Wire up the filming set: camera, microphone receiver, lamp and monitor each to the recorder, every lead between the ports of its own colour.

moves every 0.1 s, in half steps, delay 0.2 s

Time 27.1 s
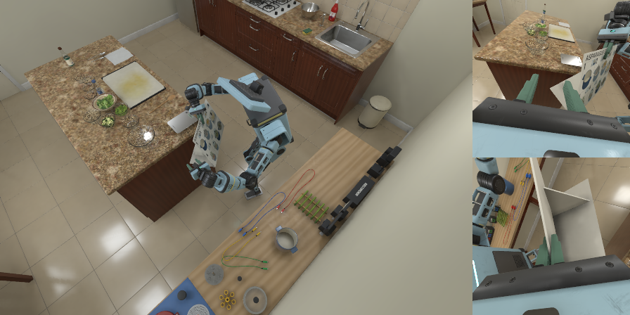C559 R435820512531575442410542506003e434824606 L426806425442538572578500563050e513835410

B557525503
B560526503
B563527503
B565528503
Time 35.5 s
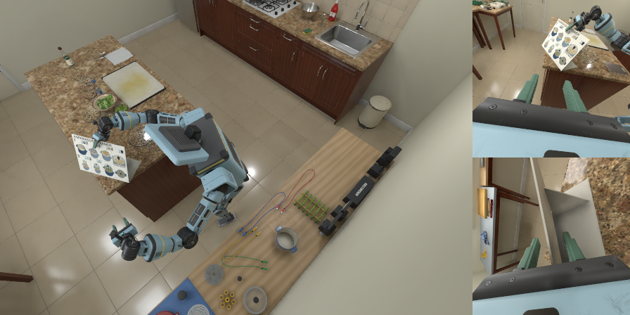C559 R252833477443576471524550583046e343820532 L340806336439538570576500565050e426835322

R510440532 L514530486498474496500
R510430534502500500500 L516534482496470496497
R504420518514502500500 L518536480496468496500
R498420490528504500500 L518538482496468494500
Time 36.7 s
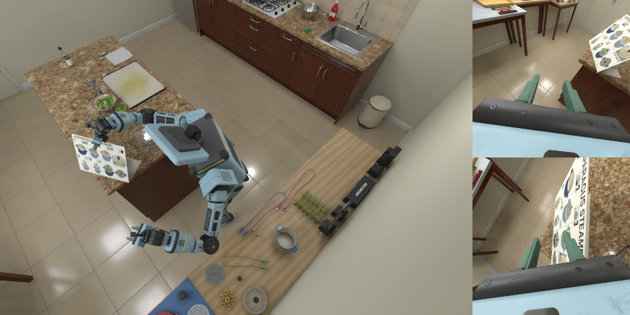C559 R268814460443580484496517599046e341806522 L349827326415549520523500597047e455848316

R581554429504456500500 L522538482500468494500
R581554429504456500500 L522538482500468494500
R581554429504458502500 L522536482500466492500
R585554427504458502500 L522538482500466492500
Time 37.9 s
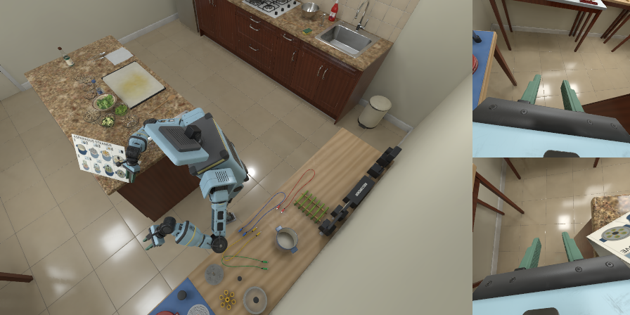C559 R321848415472581449416505554043e341828517 L364852315430561462452499588041e468856320

R585552433502456504500 L526538484504468494500
R581550435502458504500e506520454 L526536484504468494500e496506504
R564540449500468504500 L520530488504474496500e500494496
R544528464500478502500 L514520492502482498500e500490494
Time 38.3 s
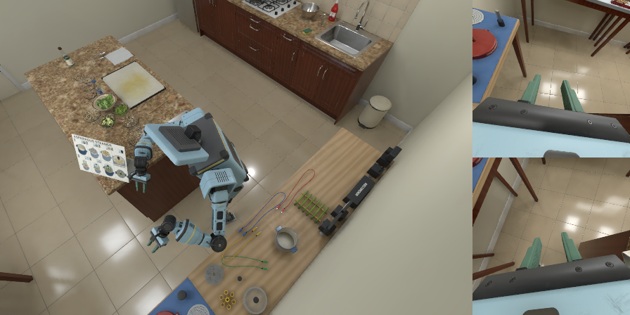C559 R340859401487581443403502525040e342835507 L370860311444565449433500574041e467860322

R522514482500488500500
R506504494500496500500 L502502500
hold
hold
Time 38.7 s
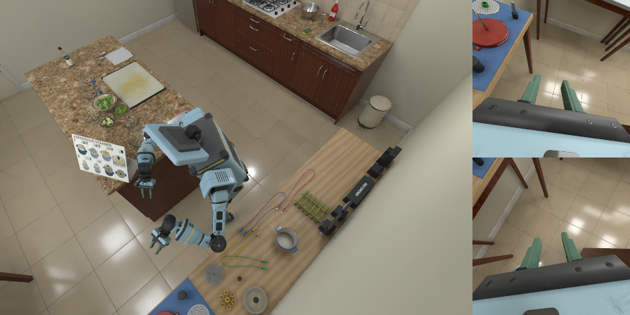C559 R348864394494581442401500511040e343837501 L373863310451566444425500566041e467859321

B501500503
B504500513
B508501528
B512502542
B516502554
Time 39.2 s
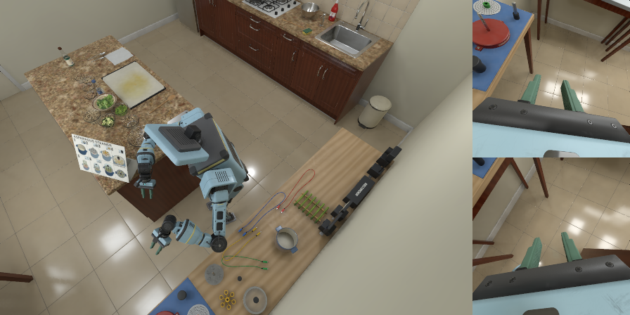C559 R348864393495581442400500509040e342837499 L374863309451566443424500565041e468859321

B518502563
B520503571
B521504574
B521504575
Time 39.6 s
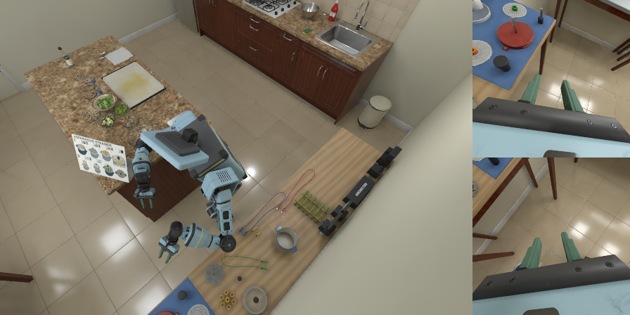C559 R353864374504581442400500494040e331837478 L392863295460566437415500553041e483859322

B520503572
B519502566
B516502556
L500500500 B513502545
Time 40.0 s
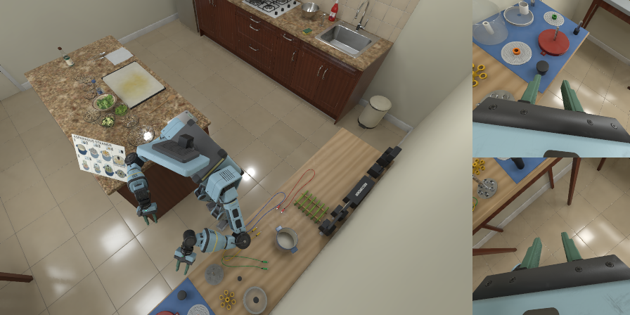C559 R366864348516581444404500472040e321837445 L421864280475566429406500533041e504859326

B509501533
B505501519
B503500509
B503498512
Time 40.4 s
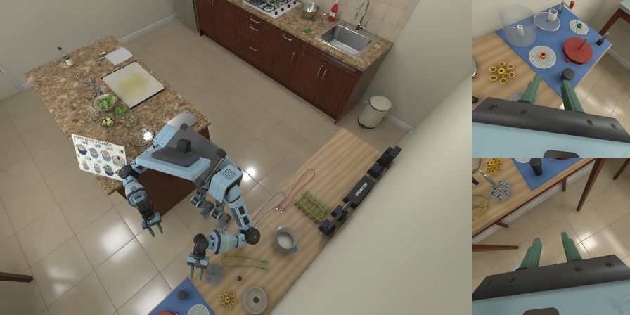C559 R377864333524581447409500458040e319837422 L442864273486566427402500518041e517859332

B506497525
B511495540
B515494553
B517493563
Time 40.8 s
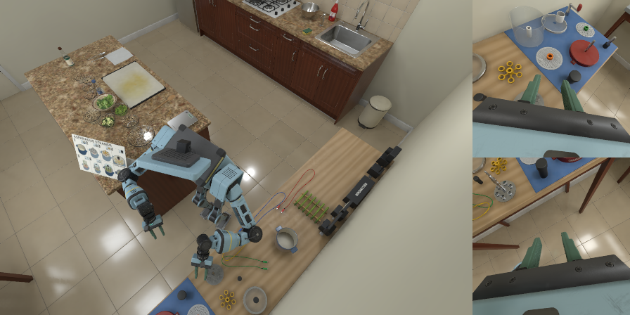C559 R380864330527581448411500455040e318837417 L447863273489566426401500514041e520859334

B519493570
B520492574
B520492575
B519492573
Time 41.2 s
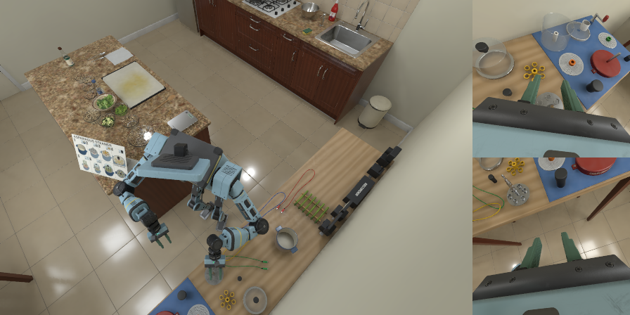C559 R394864317535581454420500440040e318837392 L470863273502566425400500497041e531859346

B518493567
B516494559
B513495549
B509496536
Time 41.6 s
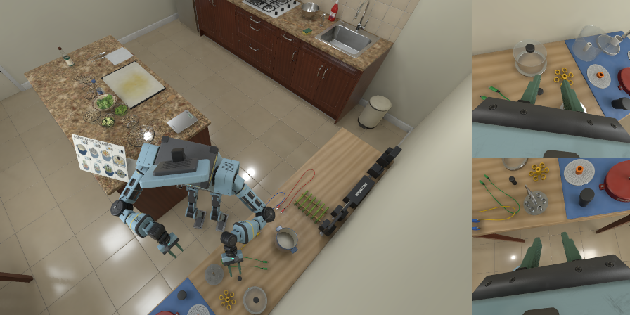C559 R414864306544581463435500424040e323837362 L497863279518566427403500475041e541859364

B506497521
B502498509
B501498510
B503495522
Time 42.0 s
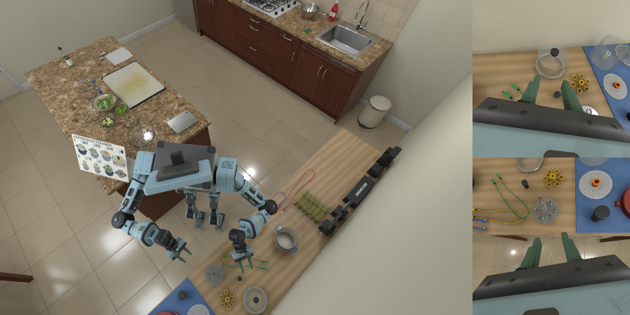C559 R425864301548581468444500417040e329837347 L511864284526566430407500465041e545859373

B506492537
B508489550
B510487561
B511485569
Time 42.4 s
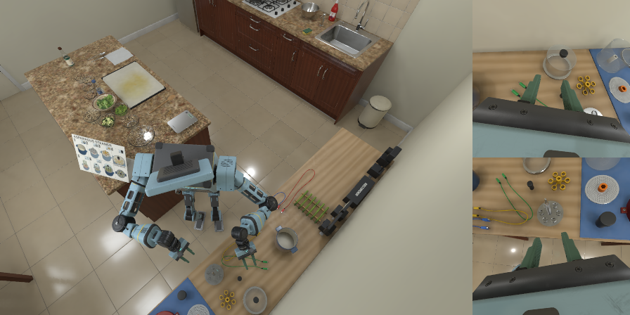C559 R432864301551581472451500413040e334837336 L520863291532566432410500457041e546859384

B512484573
B512484574
B512484573
R500500500 B511485569
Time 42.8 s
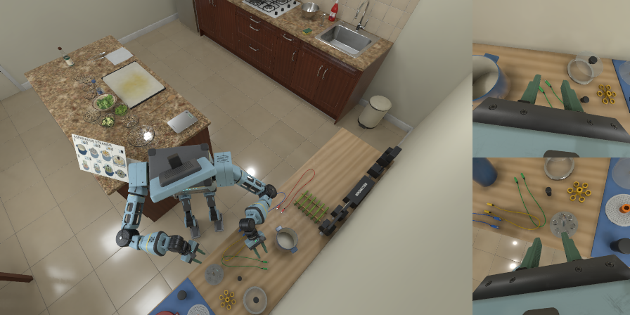C559 R448864301555581481467500405040e343837320 L536863307543566439419500442041e546859401

B510487562
B508489552
B506491539
B504494525
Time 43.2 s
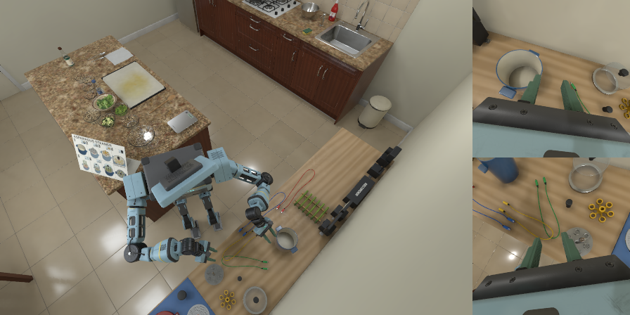C559 R466864305558581493487500401040e360837302 L551863328555566449432500426041e541859423

B502497512
B500498509
B500496517
B500491532
